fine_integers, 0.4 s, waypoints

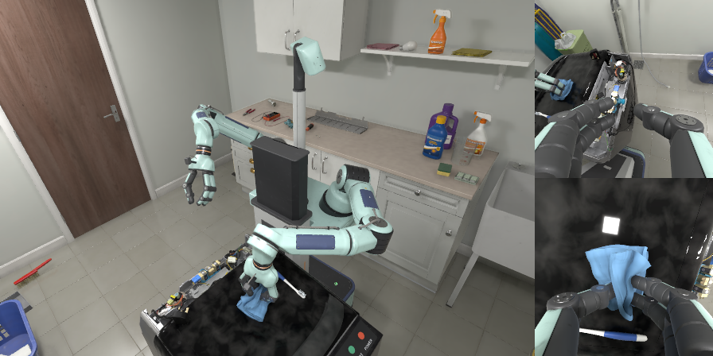R -555 -237 1009, -1 20 -98, -12 97 20, 16, tips 0 -19 173, 15 19 175, -15 20 176. L -497 141 1188, -55 -29 -79, -28 95 -15, 30, tips 0 27 176, 15 -25 178, -15 -26 178. Camera -961 -733 1869, 59 60 -54, 69 -73 -6
-55519,-23747,100935,-1895,31162,3185,1577,0,-1887,17286,1517,1916,17532,-1517,1963,17560,-49681,14058,118799,3011,-24832,3045,3014,0,2725,17633,1517,-2520,17813,-1517,-2559,17775

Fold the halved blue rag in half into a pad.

-55507,-23848,100526,-1896,31261,1345,2132,0,-2278,17527,1517,2154,17759,-1517,2063,17660,-49696,14025,118866,3014,-24824,3041,3046,0,2729,17708,1517,-2518,17796,-1517,-2539,17774
